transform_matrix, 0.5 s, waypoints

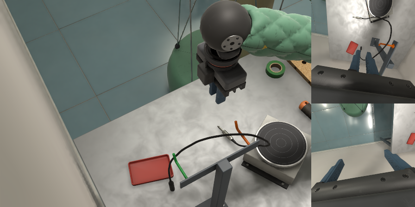R 542 51 548, 0 0 -100, 0 100 0, 110. L 566 659 380, 0 0 -100, 8 100 0, 16. Camera 902 1032 1113, -24 -49 -84, -85 53 -6
right matrix: -1.000 0.002 -0.002 0.542 0.002 1.000 -0.002 0.051 0.002 -0.002 -1.000 0.548; gripper: 0.110
left matrix: -0.996 0.084 0.002 0.566 0.084 0.996 0.004 0.659 -0.002 0.004 -1.000 0.380; gripper: 0.016

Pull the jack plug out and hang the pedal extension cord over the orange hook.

right matrix: -1.000 0.002 -0.001 0.542 0.002 1.000 -0.001 0.051 0.001 -0.001 -1.000 0.548
left matrix: -0.996 0.084 0.000 0.562 0.084 0.996 -0.001 0.612 0.000 -0.001 -1.000 0.385
